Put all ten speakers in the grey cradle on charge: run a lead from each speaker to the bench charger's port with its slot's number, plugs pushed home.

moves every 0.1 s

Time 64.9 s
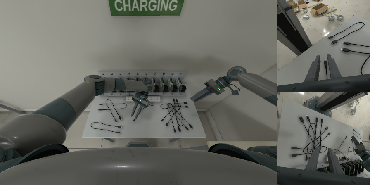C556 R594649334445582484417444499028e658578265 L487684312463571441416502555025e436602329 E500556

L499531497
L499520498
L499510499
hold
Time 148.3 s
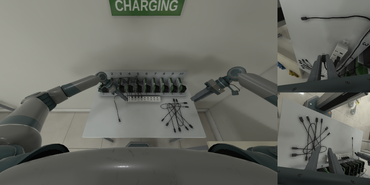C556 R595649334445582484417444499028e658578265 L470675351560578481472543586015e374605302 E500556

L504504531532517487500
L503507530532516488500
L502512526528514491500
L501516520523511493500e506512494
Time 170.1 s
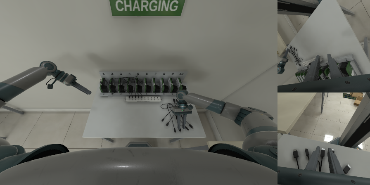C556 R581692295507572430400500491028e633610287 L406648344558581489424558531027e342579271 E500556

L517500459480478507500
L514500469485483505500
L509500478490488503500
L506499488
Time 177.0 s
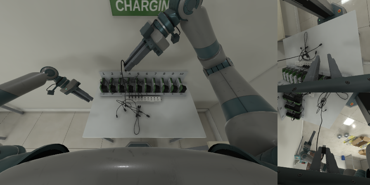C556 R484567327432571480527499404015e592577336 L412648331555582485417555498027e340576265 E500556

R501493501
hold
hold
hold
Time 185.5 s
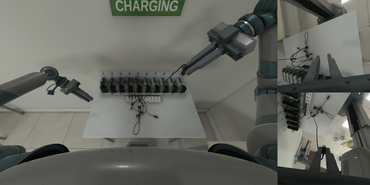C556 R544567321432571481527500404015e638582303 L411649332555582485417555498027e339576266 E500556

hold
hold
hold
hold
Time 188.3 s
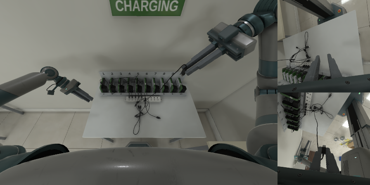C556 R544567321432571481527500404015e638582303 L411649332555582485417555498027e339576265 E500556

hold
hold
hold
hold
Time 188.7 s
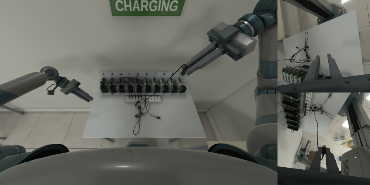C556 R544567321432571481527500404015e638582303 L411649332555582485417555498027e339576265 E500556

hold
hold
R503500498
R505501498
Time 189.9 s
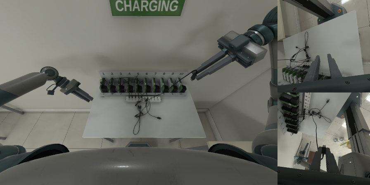C556 R558573319431570481527500404015e647584288 L411649332555582485417555498027e339576265 E500556

R539517495e526487455
R539517494
R539517494
R540518495
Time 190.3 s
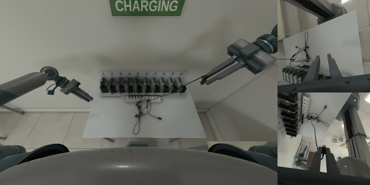C556 R571579318431570481527500404015e656580272 L411648332555582485417555498027e339576266 E500556

R539518495
R539518495
R539517494e513477467
R539517494e514469465
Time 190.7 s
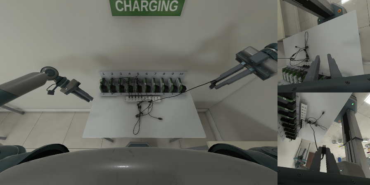C556 R585586317431570481527500404015e660576260 L411648332555582485417555498027e339576266 E500556

R539517494
R539517495
R539518495
R539518494e501501486
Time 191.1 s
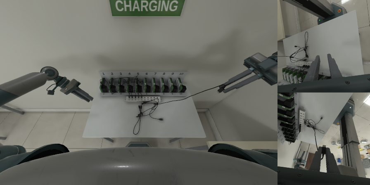C556 R598592317431570481527500404015e664570250 L411648332555582485417555498027e339576266 E500556

R537517494e502497486
R535516494e501499489 Le500498502
R531514494e501497493
R526512495e502492493
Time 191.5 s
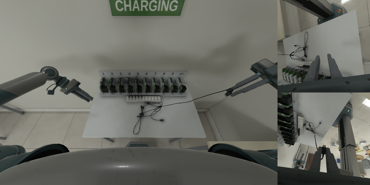C556 R611598315431570481527500404015e664571245 L411648332555582485417555498027e339575266 E500556

R521509496
R517507497
R512504497e501495499
R508503497e501493499
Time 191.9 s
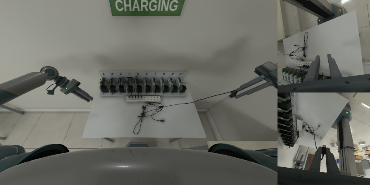C556 R617601315431570481527500404015e664569244 L411648332555582485417555498027e339575266 E500556

R504501498
hold
hold
hold
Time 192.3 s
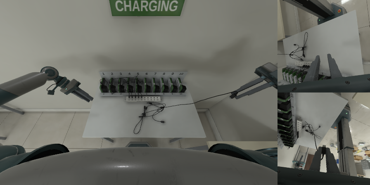C556 R618602315432570481527500404015e664568244 L411649332555582485417555498027e339575266 E500556

hold
R500499498
hold
hold
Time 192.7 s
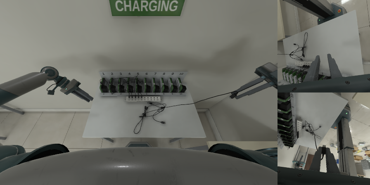C556 R618602315432570481527500404015e664569243 L411649332555582485417555498027e339575266 E500556

hold
hold
hold
hold
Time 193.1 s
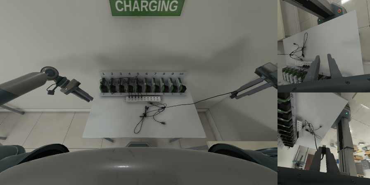C556 R619602315432570481527500404015e664569243 L411649332555582485417555498027e339575266 E500556

hold
hold
hold
hold
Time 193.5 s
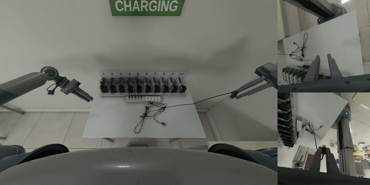C556 R619602315432570481527500404015e664569243 L411649332555582485417555498027e339575266 E500556

hold
hold
hold
hold
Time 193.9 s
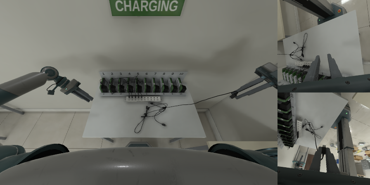C556 R619602315432570481527500404015e664569243 L411649332555582485417555498027e339575266 E500556

hold
hold
hold
hold
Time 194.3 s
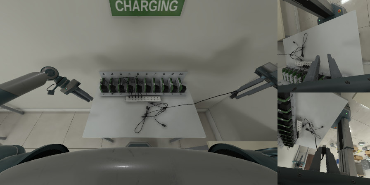C556 R619602315432570481527500404015e664569243 L411649332555582485417555498027e339575266 E500556

hold
hold
hold
hold
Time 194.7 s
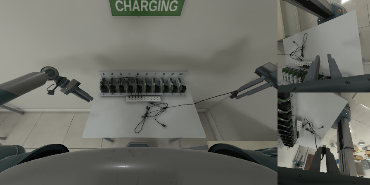C556 R619602315432570481527500404015e664569243 L411649332555582485417555498027e339575266 E500556

hold
hold
L506500498502501500504
L515501498504503500510
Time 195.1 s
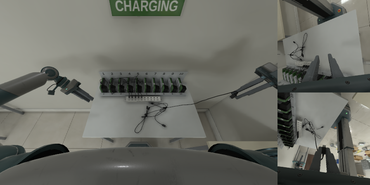C556 R619602315432570481527500404015e664569243 L412649332555583486417555499037e339575266 E500556

L531503497507506501500
L545505496509510501509
L560507495512513501500
L569509494514515501509
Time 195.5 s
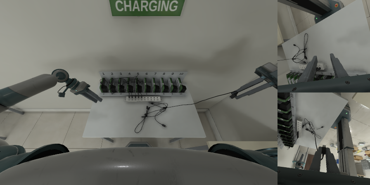C556 R619602315432570481527500404015e664569244 L429651331552585489417553516055e342580271 E500556

L574510493515516502500
L576510493515516502509
L576510494515517503500e536532543
L576510494515517503505
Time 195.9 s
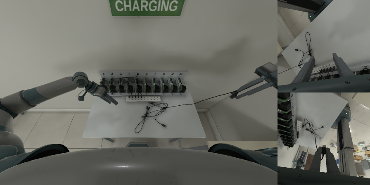C556 R618602315432571481527500404015e664569243 L451654329548588493420546538064e351591283 E500556

L576511494515517503500
L576512493515517503500
L575513493514517503500
L575514493514518504500
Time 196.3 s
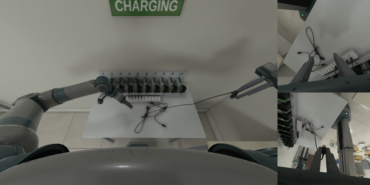C556 R618602314432570481527500404015e664569243 L478659328543590499429534561069e369603299 E500556

L574516493514518504500
L574517493514518505500
L573519493513518505500
L572522494513518505500e578516527
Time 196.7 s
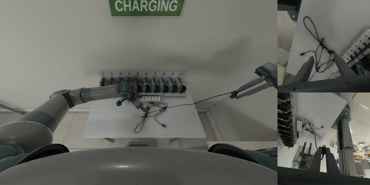C556 R618602314432570481527500404015e664569243 L507666326537593506445517581069e395612312 E500556

L567527494512517505500e575513521
L561532495512516505500
L550538496510514504500
L540541498507511503500
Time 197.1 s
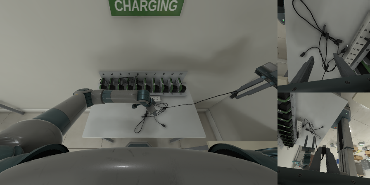C556 R618602314432570481527500404015e663569243 L526676325533594511459504591069e419617317 E500556

L528543501504506502500
L519542503503503501500
L513540504
L510536503
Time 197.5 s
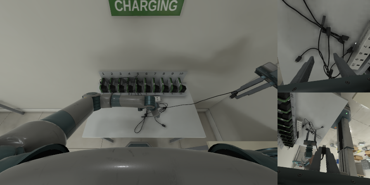C556 R618601314432570481527500404015e663569243 L535692327531594512465500594069e429622315 E500556

L508528503
L505521501
L503512501
L501507500500500500460
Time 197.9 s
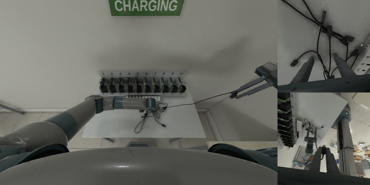C556 R618601314432570481527500404015e663569243 L538700327531594512465499593069e432625312 E500556

L501503500500500500460
L500501499500500500460
L499499499500500499470
hold
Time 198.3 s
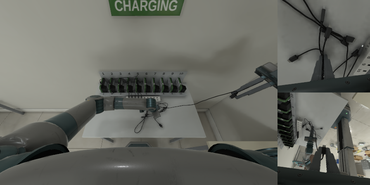C556 R618601314432570481527500404015e663569243 L538700327532594512465500594003e432626312 E500556

hold
hold
hold
hold
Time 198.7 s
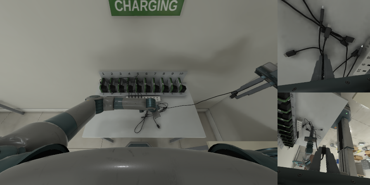C556 R618601314432570481527500404015e663569243 L538700327532594512465500594003e432626312 E500556

hold
L498499500
hold
hold
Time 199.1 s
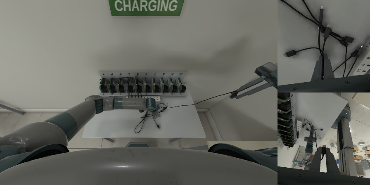C556 R618601314432570481527500404015e663569243 L538700328532594512465500594003e432626312 E500556

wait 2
R499497498
R500494498
R501492498
R502492498
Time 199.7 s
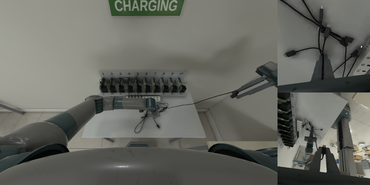C556 R618601314432570481527500404015e663568243 L538700328532594512465500594003e432626312 E500556

R502492498
R501492498
R501492499
R501492499
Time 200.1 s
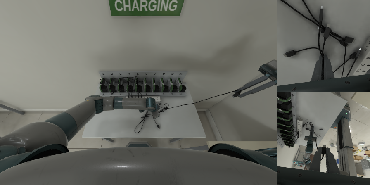C556 R619598314432570481527500404015e663567244 L538700328532594512465500594003e432626312 E500556

R501492498
R501492498
R502491498
R502491498
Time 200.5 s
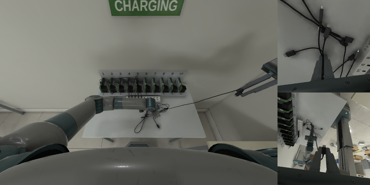C556 R620596315432570481527500404015e664566244 L538700328532594512465500594003e432626312 E500556

R502492498
R501492498
R501492498
R501492498
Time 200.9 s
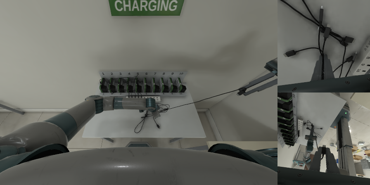C556 R621593314432571481527500404015e664565244 L538700328532594512465500594003e432626312 E500556

R502492498
R502492498
R502492498
R501492498
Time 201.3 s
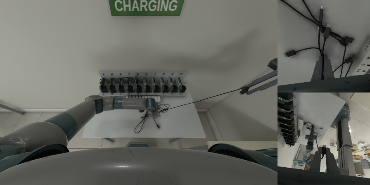C556 R622591314432570481527500404015e664564245 L538700328532594512465500594003e432626312 E500556

R501491498
R501491498
R502491498
R502491498
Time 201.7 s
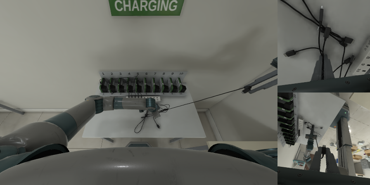C556 R623589314432571481527500404015e664563245 L538700328532594512465500594003e432626312 E500556

R502491498
R502491498
R502491498
R502491498 L498501499
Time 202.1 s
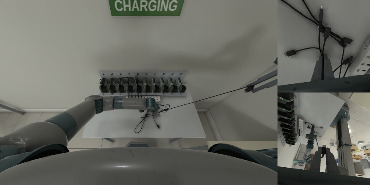C556 R624587314432571481527500404015e664561245 L538700328532594512465500594003e432626312 E500556

R502491498
R498499498 L499499499500500500500
hold
hold
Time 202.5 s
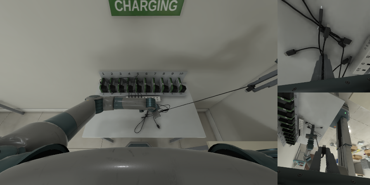C556 R624586315432571481527500404015e664561245 L538700328533594512465500594003e432626312 E500556

R499499498
hold
hold
hold
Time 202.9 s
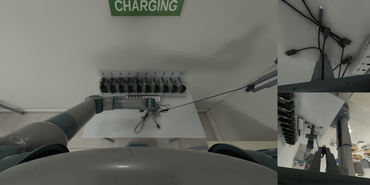C556 R624586315432571481527500404015e664561245 L538700328533594512465500594003e432626312 E500556

L499500499500500500513
hold
hold
hold
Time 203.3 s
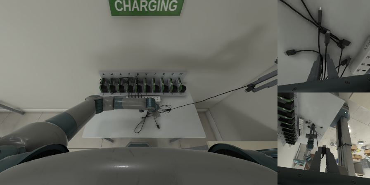C556 R624586314432570481527500404015e664561245 L538700328532594512465500594016e432626312 E500556

L499499499
L496499499
L492498498
L488498497
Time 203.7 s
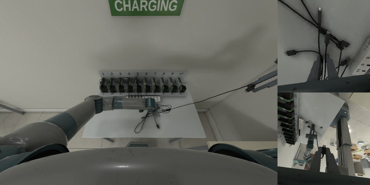C556 R624586314432570481527500404015e664561245 L537700328533594512465500594016e431626312 E500556

L484498497
L482499496
L481499497
L484499496
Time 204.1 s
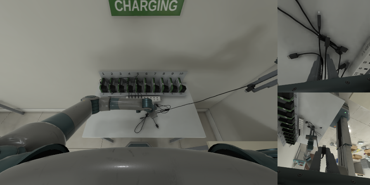C556 R624586314432570481527500404015e664561245 L532700327533594512465500594016e425626311 E500556

L487499498
L493499498
L496499499
hold
